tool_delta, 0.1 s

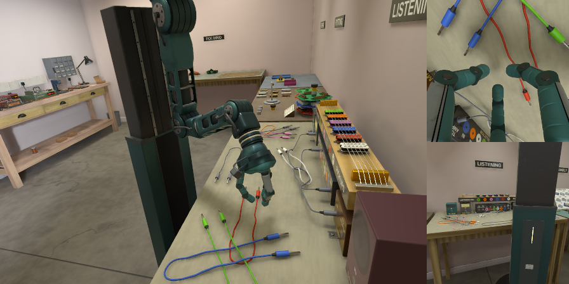R 89 412 575, 7 100 -4, -36 6 93, 29, tips 0 -23 153, 20 11 153, -20 11 153. Base. Camera 505, -4 38 92, 100 10 0

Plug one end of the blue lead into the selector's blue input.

R508473519500500500501t500500500i500500500m500501500 B500500500
